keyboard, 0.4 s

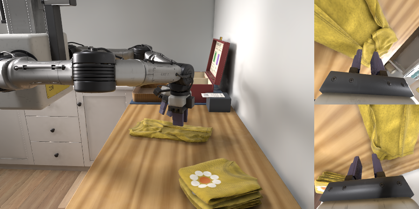R 79 328 828, 2 100 5, 44 -5 89, 29. L 33 352 986, -34 92 -20, -87 -38 -30, 26. Base. Camera 427, 0 31 95, 100 1 0

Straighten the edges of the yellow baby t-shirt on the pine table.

R> d15 f9 w16 i1 q9 l1 L> a18 f4 w1 k1 q15 j5
